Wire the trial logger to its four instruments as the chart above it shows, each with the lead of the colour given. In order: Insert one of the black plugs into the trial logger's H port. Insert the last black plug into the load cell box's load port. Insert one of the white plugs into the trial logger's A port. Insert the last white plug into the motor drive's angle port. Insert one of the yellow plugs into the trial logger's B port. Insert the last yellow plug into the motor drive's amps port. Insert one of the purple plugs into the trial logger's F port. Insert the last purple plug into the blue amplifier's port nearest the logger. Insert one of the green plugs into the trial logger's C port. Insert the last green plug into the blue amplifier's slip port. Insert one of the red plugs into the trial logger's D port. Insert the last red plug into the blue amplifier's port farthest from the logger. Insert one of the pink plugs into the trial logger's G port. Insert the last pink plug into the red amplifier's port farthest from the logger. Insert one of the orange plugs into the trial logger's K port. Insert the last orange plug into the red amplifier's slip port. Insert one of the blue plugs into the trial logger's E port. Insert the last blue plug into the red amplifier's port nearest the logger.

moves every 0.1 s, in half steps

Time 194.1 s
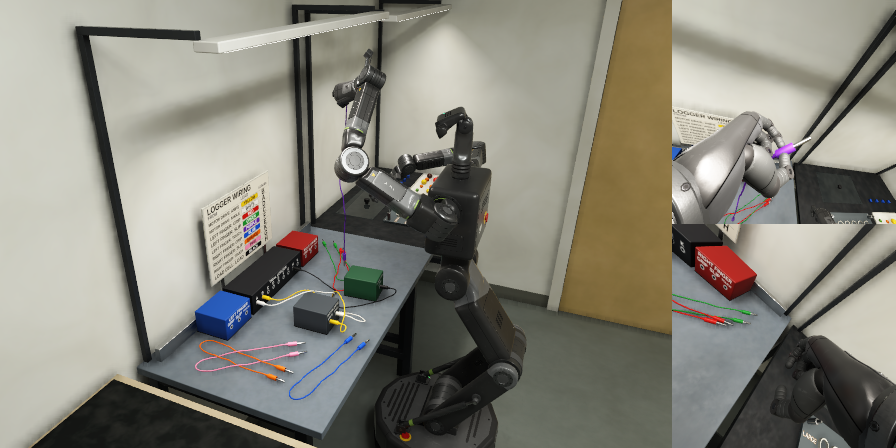C525 R549740806500600500405500532016t517525606i517569607m506544574r490540566l478539560e650681807 L510604733515557581599496485000t518463605i518441607m506455562r490457556l478458551e510636641

L584504541497500479500e534464531
L597504544497500476500e539466543
L603504547497500476500e546460544
L600504547496502478500e548462543
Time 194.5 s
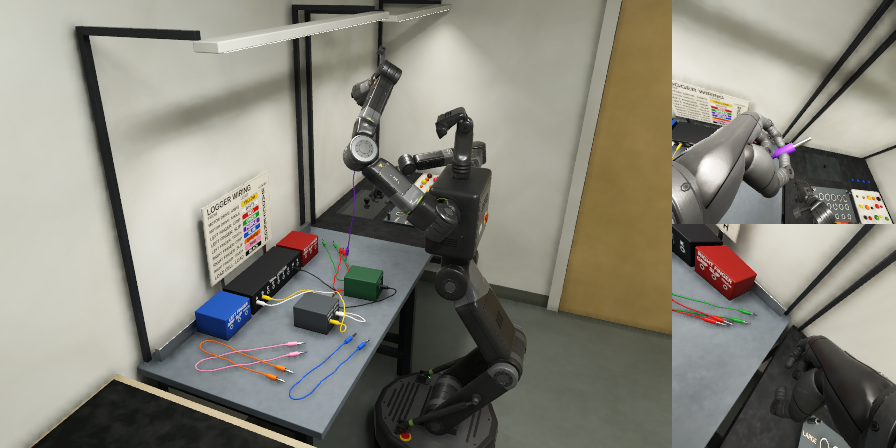C525 R549740806500600500405500532016t517525606i517569607m506544574r490540566l478539560e650681807 L529606742523556580597480485000t518463605i518441607m506455562r490457556l478458551e517628648

L590508543493508483500
L578514538490516493500t501482489i505521482
L560520529486528506500e525494536
L547526523484538518500e518490516
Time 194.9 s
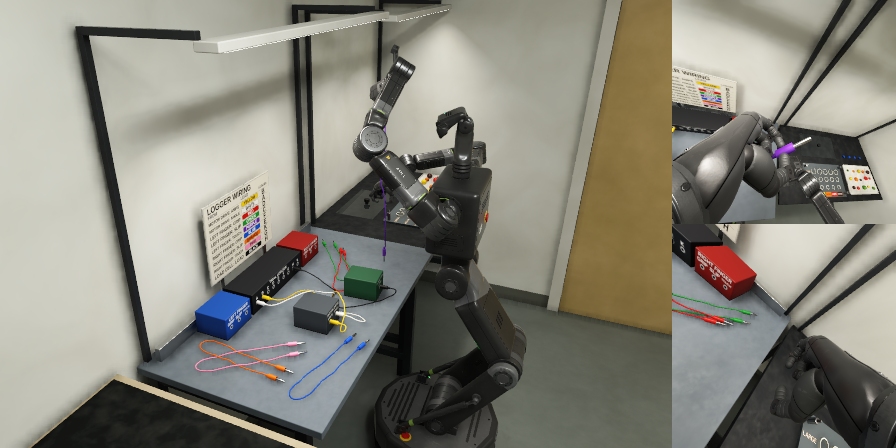C525 R549740806500600500405500532016t517525606i517569607m506544574r490540566l478539560e650681807 L546609751534560572594474477000t518463605i518441607m506455562r490457556l478458551e524625657

L532530515483546531500e513488498
L520534510485548538500e506496500
L506540503486540533500e493510505
L494546497487530526500
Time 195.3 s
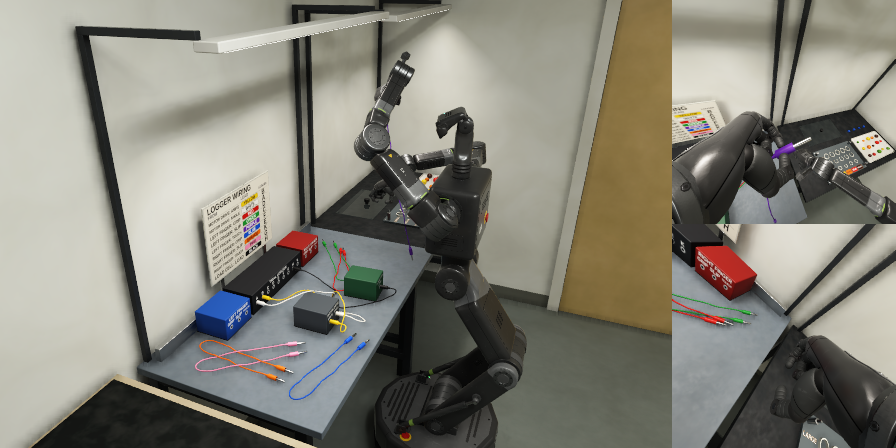C525 R549740806500600500405500532016t517525606i517569607m506544574r490540566l478539560e650681807 L551617753538576553586491451000t517463606i518441607m506455562r490457556l478458551e525624657

L474552487488510513500
L452558476489492501500
L433564464488476489500
L423568457488468481500
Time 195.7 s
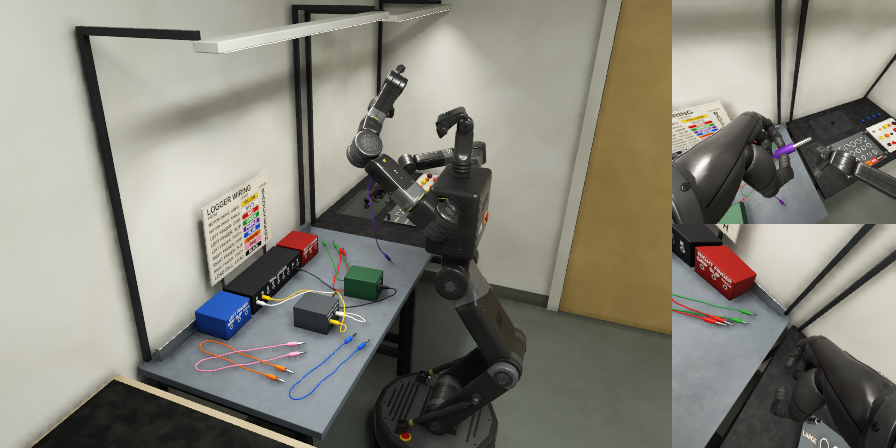C525 R549740806500600500405500532016t517525606i517569607m506544574r490540566l478539560e650681807 L545627750536581547586491450000t517463606i518441607m506455562r490457556l478458551e518629653

L418570456489462477500
L420572457490462475500e464532459
L426576457492462479500
L433582458493464483500
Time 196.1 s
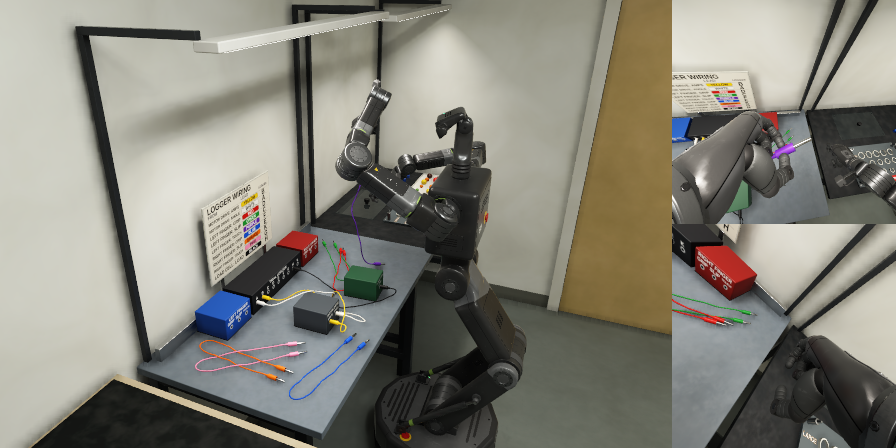C525 R549740806500600500405500532016t517525606i517569607m506544574r490540566l478539560e650681807 L526644741536578551593471478000t517463606i518441607m506455562r490457556l478458551e510637644

L438592458494466489500
L444602458493468493500
L448608456491468498500
L452608457492468500500e478538467
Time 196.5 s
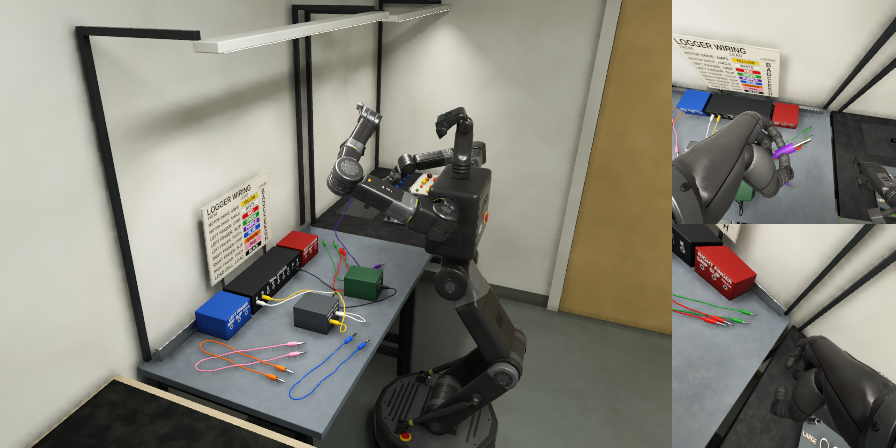C525 R549740806500600500405500532016t517525606i517569607m506544574r490540566l478539560e650681807 L516662734529578555594466499000t517463606i518441607m506455562r490457556l478458551e503646636

L452610457492468500500e480540468
L454610459493470499500e483540471
L453610460491470498500
L451612459491470498500e482556481
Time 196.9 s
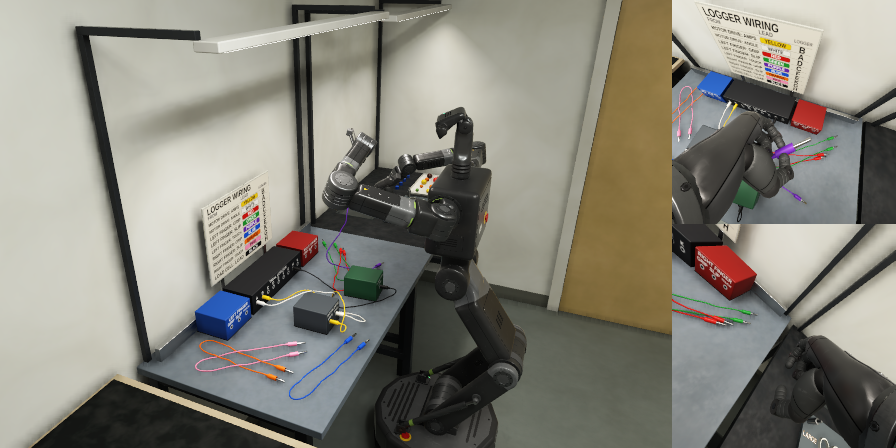C525 R549740806500600500405500532016t517525606i517569607m506544574r490540566l478539560e650681807 L504688725516581556591466524000t517463606i518441607m506455562r490457556l478458551e499655629

L452612457494470497500e484560482
L452612457494468497500
L452612457493468496500
L453610460493470496500
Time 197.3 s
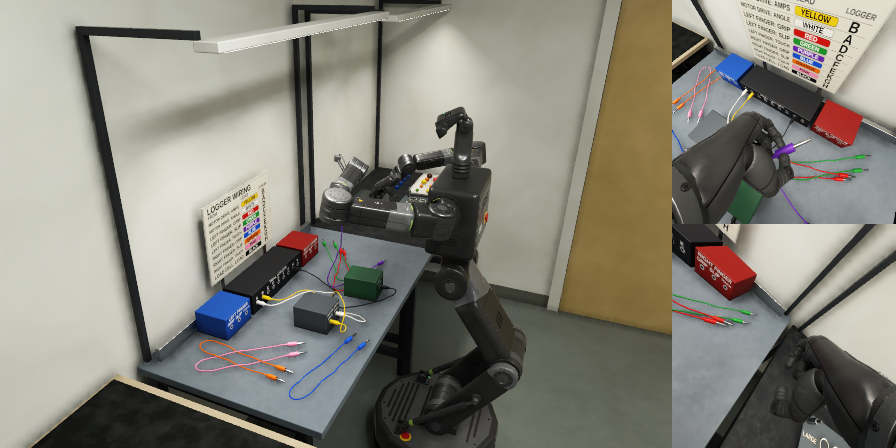C525 R549740806500600500405500532016t517525606i517569607m506544574r490540566l478539560e650681807 L494711717506584555582465545000t517463606i518441607m506455562r490457556l478458551e496667626

L453610460493470496500
L453610460494470497500e497548492
L451610459496468496500
L452610457496468496500
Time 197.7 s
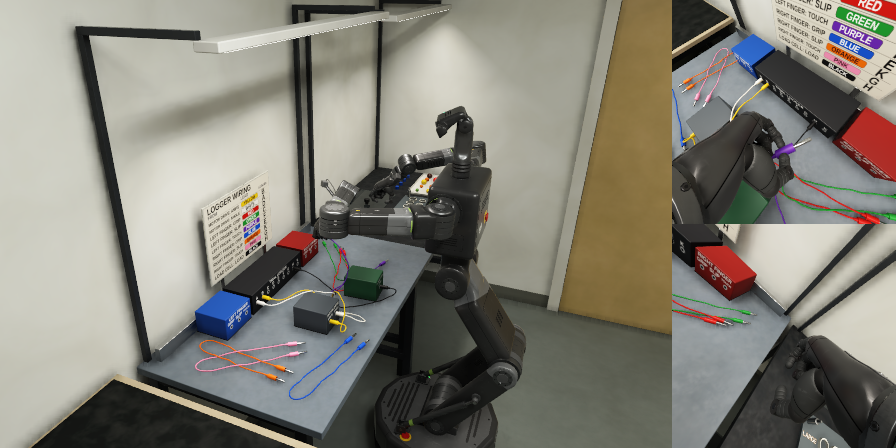C525 R549740806500600500405500532016t517525606i517569607m506544574r490540566l478539560e650680807 L483734709497586551569465563000t517463606i518441607m506455562r490457556l478458551e495678623

L454610459494470495500
L453610460494470495500e503556500
L453610460497470494500e503548506
L454604464497472494500
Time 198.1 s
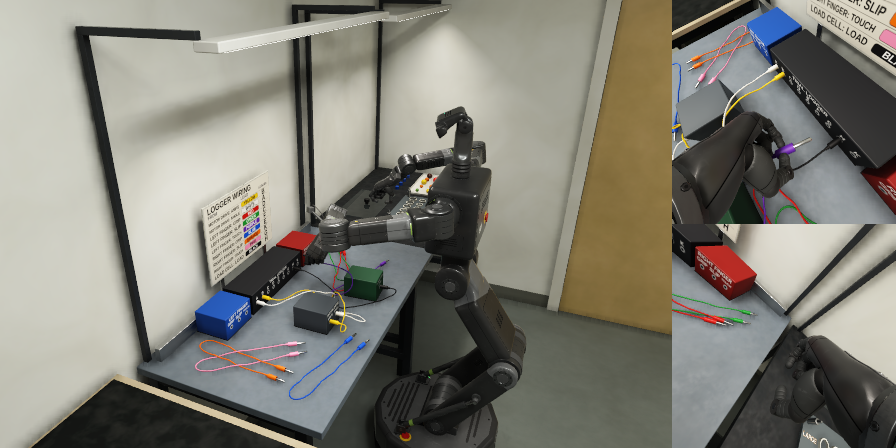C525 R549740806500600500405500532016t517525606i517569607m506544574r490540566l478539560e650681807 L473758701490588546553465577000t517463606i518441607m506455562r490457556l478458551e496690623

L455590473497476497500
L456576480497480497500
L463554491499488499500
L469536499500492500500
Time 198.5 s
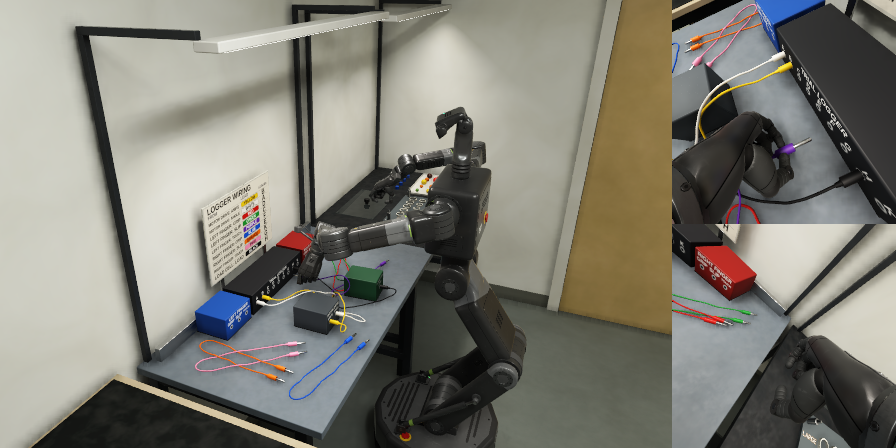C525 R549740806500600500405500532016t517525606i517569607m506544574r490540566l478539560e650681807 L464774697486589543541466585000t517463606i518441607m506455562r490457556l478458551e497698626

L478520504
L485510505
hold
hold
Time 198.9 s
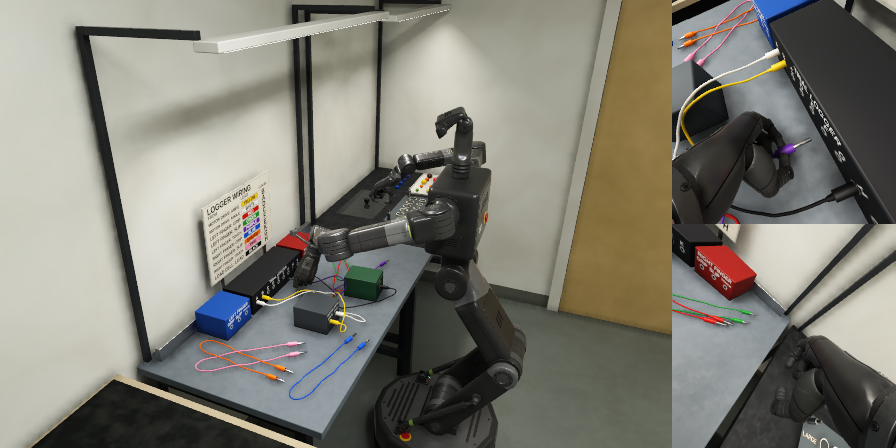C525 R549740806500600500405500532016t517525606i517569607m506544574r490540566l478539560e650681807 L461777698485589543539466585000t517463606i518441607m506455562r490457556l478458551e498700628

hold
L493498499
L486496501500502497500
L485496502
